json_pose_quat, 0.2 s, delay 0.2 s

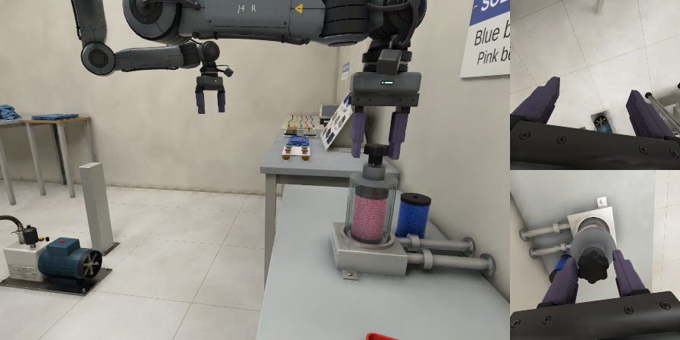R 452 -533 200, 0 0 -100, -81 59 1, 49. L 409 220 220, 1 -5 -100, -90 -43 1, 94. Base. Camera 67 -870 297, 42 87 -27, 90 -43 0
{"right": {"position": [0.452, -0.533, 0.200], "rotation": [0.001, 0.455, -0.890, -0.002], "gripper": 0.049}, "left": {"position": [0.409, 0.220, 0.220], "rotation": [0.018, 0.845, -0.535, 0.020], "gripper": 0.094}, "base": [0.000, 0.000, 0.000]}

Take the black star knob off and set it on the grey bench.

{"right": {"rotation": [0.003, 0.042, -0.999, -0.002]}}
